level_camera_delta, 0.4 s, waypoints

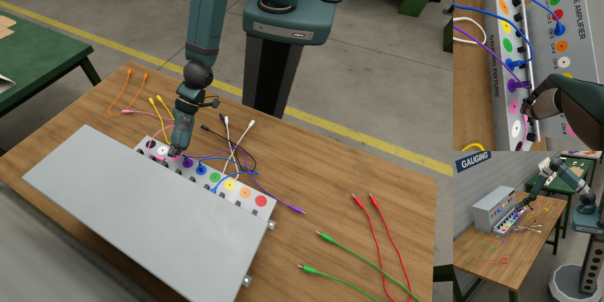R -166 548 364, -50 87 0, 1 0 -100, 0, tips 15 43 124, 17 52 125, 6 44 73. Camera 1447, -1 83 55, 100 1 0

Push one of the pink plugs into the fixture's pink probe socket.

R502514505500500500501t501508497i501492497m500500496
